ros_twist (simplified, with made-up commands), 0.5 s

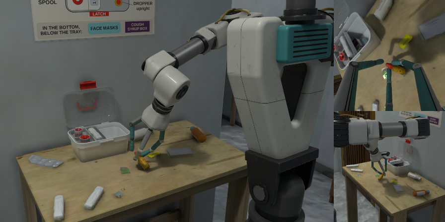R 473 95 43, 43 14 -89, -85 -26 -46, 24, tips 0 -26 200, 13 6 200, -13 6 200. Base. Camera -397 578 558, 78 -53 -35, -55 -83 3

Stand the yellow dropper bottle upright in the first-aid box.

twist: {linear: {x: -0.025, y: 0.005, z: 0.013}, angular: {x: 0.15, y: -0.30, z: 0.50}}
gripper: {position: 0.009}
thumb: {thumb_x: 0.000, thumb_y: 0.000, thumb_z: 0.000}
index: {index_x: 0.000, index_y: 0.000, index_z: 0.000}
middle: {middle_x: 0.000, middle_y: 0.000, middle_z: 0.000}
cmd_vel: {linear: {x: 0.000, y: 0.000}, angular: {z: 0.000}}
